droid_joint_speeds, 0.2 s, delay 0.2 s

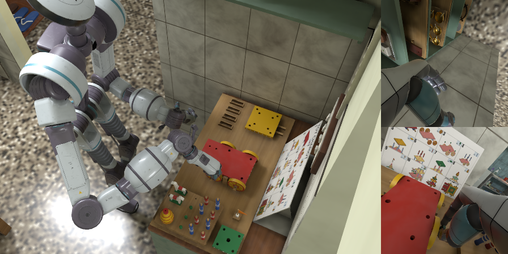R joints 44 44 -53 120 16 -87 74, 622 -167 937, 9 4 -100, 96 -28 7, 0, tips 22 43 153, 25 72 154, 9 56 78. L joints -4 2 -17 106 132 99 156, 332 275 711, -44 83 -34, -71 -9 70, 56, tips 22 -19 153, 30 -96 155, 6 -96 154. Torso joints 558. Base. Camera 834 -949 2585, -19 50 -84, 95 31 -3

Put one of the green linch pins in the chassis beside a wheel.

[-0.01, 0.00, 0.00, -0.01, -0.01, 0.01, 0.00, 1.00, 0.008, 0.005, -0.001, 0.000, 0.000, 0.000, 0.000, 0.000, 0.000, 0.00, 0.00, 0.00, 0.00, 0.00, 0.00, 0.00, 0.53, 0.000, 0.000, 0.000, 0.000, 0.000, 0.000, 0.000, 0.000, 0.000, 0.000, 0.000, 0.000, 0.00]
